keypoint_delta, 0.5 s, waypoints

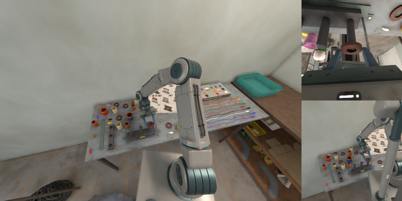R -2 665 355, 25 80 -55, 91 0 41, 55. Base. Head 6 49. Camera 810, 0 75 66, 100 0 0

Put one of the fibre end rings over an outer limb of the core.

R501556501505501502494501497 E501500
